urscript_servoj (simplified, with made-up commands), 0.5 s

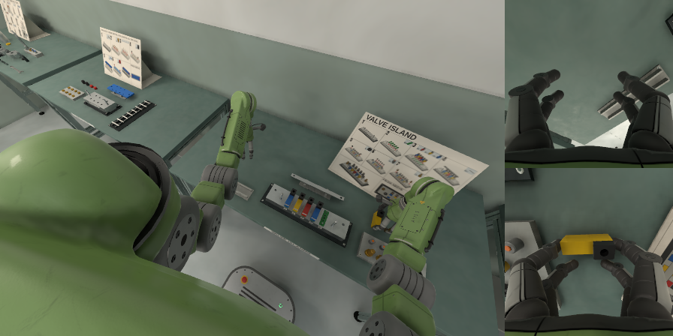R joints 10 21 26 51 139 120 129, 588 -285 24, 0 0 -100, 100 0 0, 66, tips 18 -44 147, 18 38 147, -18 27 145, -18 -25 145. L joints 19 21 31 56 126 139 148, 573 364 100, 0 0 -100, -76 -65 0, 85, tips 18 50 146, 18 -51 147, -18 -50 147, -18 50 147. Torso joints 785. Base. Camera 96 38 771, 49 30 -82, 52 -86 0
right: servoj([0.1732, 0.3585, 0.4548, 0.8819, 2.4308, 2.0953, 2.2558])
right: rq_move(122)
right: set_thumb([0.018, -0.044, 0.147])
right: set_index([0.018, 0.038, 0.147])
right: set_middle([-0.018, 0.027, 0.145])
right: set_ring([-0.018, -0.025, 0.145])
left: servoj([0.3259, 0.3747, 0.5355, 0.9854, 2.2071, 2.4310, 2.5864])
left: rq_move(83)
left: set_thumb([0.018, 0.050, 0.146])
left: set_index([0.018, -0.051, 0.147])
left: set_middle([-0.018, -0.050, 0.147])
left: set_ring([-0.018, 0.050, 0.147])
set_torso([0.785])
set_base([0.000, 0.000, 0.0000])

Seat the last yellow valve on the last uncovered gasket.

right: servoj([0.1531, 0.2844, 0.5739, 0.9375, 2.3337, 2.2551, 2.1797])
right: rq_move(151)
right: set_thumb([0.018, -0.038, 0.147])
right: set_index([0.018, 0.030, 0.146])
right: set_middle([-0.018, 0.030, 0.146])
right: set_ring([-0.018, -0.028, 0.146])
left: servoj([0.3267, 0.3725, 0.5374, 0.9869, 2.2063, 2.4325, 2.5846])
left: rq_move(82)
left: set_middle([-0.018, -0.049, 0.147])
